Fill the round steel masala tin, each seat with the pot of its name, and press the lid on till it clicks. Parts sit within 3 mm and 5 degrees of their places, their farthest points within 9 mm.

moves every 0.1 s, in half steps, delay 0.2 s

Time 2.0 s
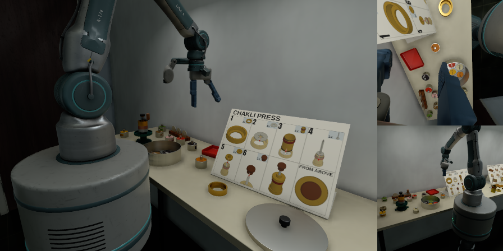C514 R500537469500600500403500477090e444419413

B552532500
B549529500
B545526500
B540524500
B535521500
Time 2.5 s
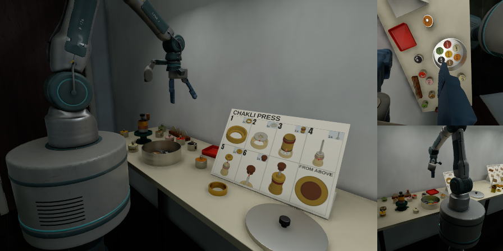C514 R477537493500600500403501477090e420419438

B530518500
B524515500
B518511500
B512507500
hold
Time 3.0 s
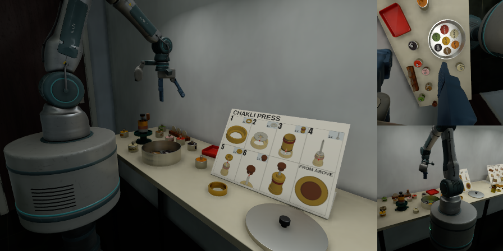C514 R463537507500600500403500477090e405419453

hold
hold
hold
hold
R503510508500500500460
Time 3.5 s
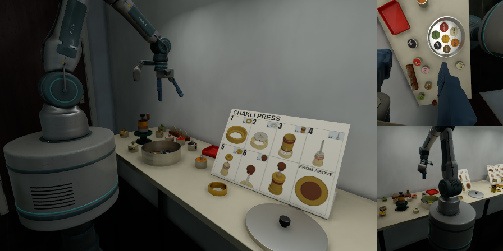C514 R462537508500600500403500477090e402419455

R510526517500500500460
R520550534500500500460
R527568550500500500460
R530576558500500500461
R532578559
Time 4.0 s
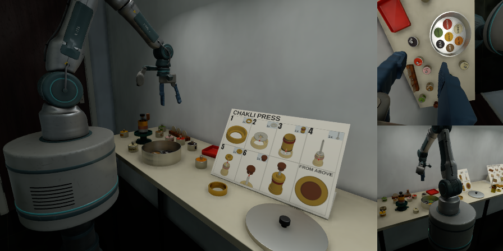C514 R465545514500600500403500477056e408422461

R533580557
R533580557
R532580559
R530580558
R527578550
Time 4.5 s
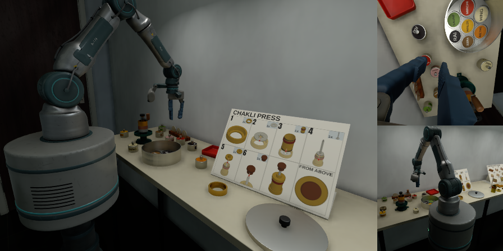C514 R474567531499600499403499477030e424436480

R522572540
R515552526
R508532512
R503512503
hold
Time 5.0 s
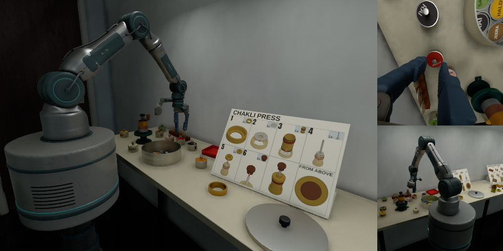C514 R480586542500600499403500477030e434453493

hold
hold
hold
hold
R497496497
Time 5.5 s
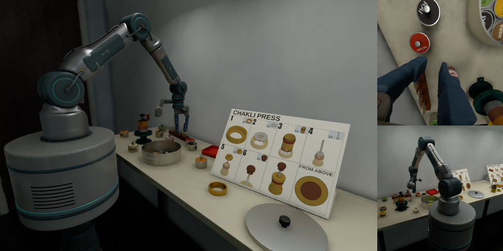C514 R481588543500600500403500477030e435454494

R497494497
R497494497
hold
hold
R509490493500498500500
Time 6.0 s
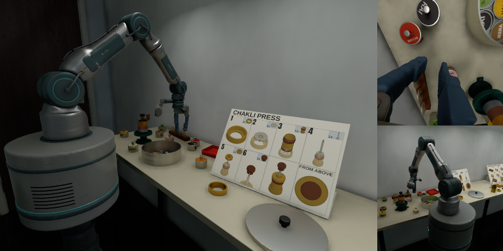C514 R480587542500600500403500477030e435454494

R524484488500496500500
R552484480502490501500
R572488474500486500500
R579500472500486500500
R569508475501488498500
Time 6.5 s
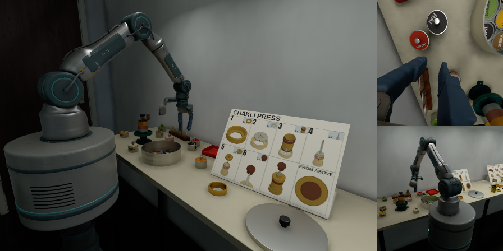C514 R488585540500600500404500472030e437454492

R549512481501492498500
R527508487501494498500
R511504494
hold
hold
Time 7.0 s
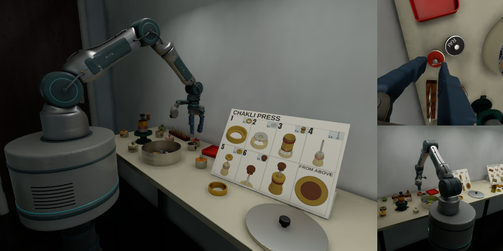C514 R503587535500600501407500463030e446460489

hold
R499516497
R499534497
R501542498
R504536500500500500500
R503524499
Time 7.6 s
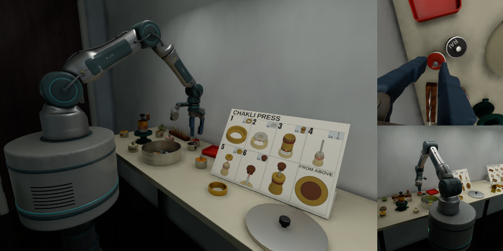C514 R503592535500600500407500463030e447463490

R503510499
hold
hold
R499498497500500500478
hold
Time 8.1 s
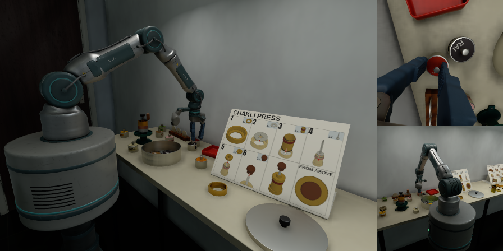C514 R504597535500600500407500463030e450467491

hold
hold
hold
hold
R498484499
R499464497
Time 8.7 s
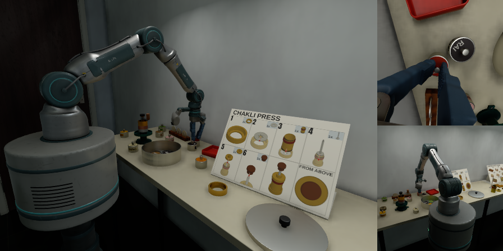C514 R504597535500600500407500463013e450467491

R496434494
R493412486
R480410466
R466426442
R454450424
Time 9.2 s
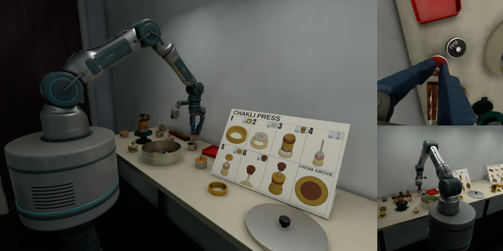C514 R503585534500600500407500463012e446459488

R449470414
R447486409
R445492408
R445496408
R445500408
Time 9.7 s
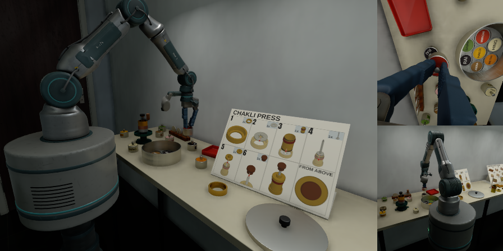C514 R492574514501600501407501463012e436442475

R445504408
R446506410
R450514418
R457520428
R470518448
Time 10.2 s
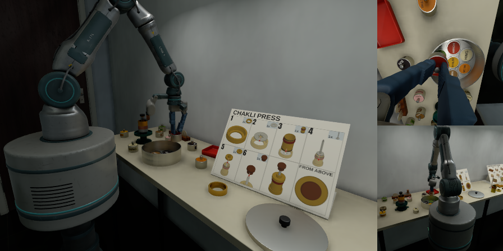C514 R478575490500600501407501463012e430432463

R482512471
R490506487
hold
hold
hold
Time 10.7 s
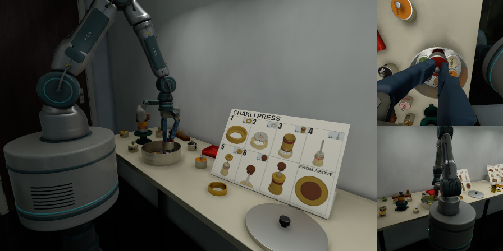C514 R471580478500600500407500463012e430431459

R501516498
R502536496
R502552496
R501554498
R498546499
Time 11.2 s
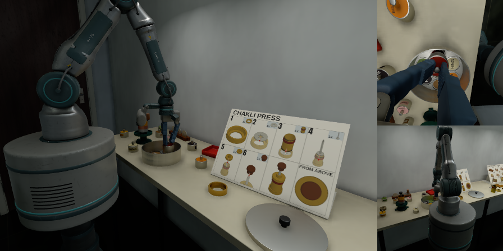C514 R471585478500600500407500463012e433433460

R498534499
R499520497
R499510497500500500510
R499502497500500500508
hold
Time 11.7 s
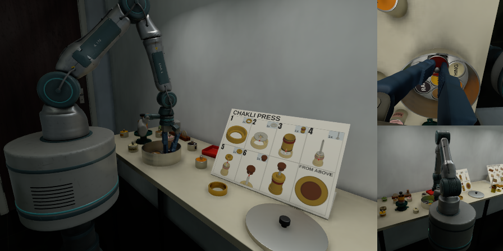C514 R471596478500600500407500463012e442441464

hold
hold
hold
R496486498
R495470496
R496450494
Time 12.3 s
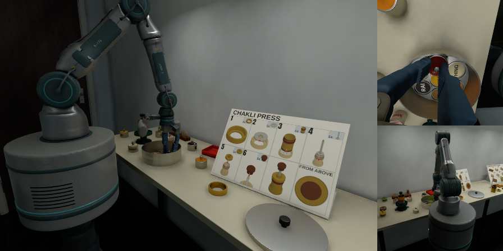C514 R471596478500600500407500463021e443442465

R504440491500502500509
R528450486500506500500
R556468480500510500500
R577482476500512500500
R587490474500514500500
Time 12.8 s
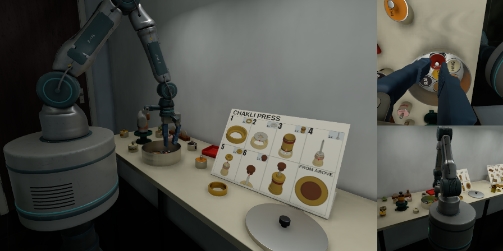C514 R473585476500600500406500465028e435434460

R590498472500516500500
R590504472501514498500
R580514475501512498500
R565520479501510498500
R545520486499508497500
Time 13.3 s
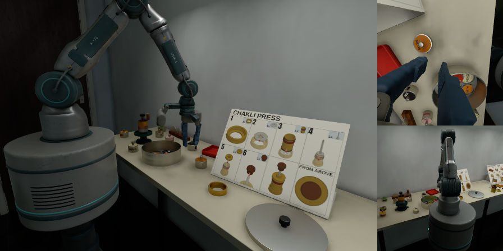C514 R497583470499600500403500477030e445440454

R525512491
R510504496
hold
R498498499500502500500
hold
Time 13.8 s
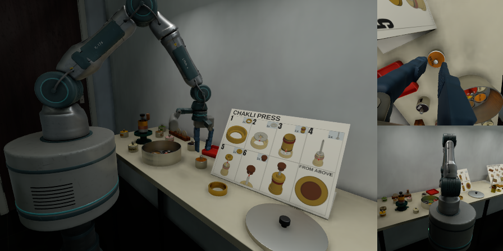C514 R508587467500600500401500483030e452446453

hold
hold
hold
R497498501
hold
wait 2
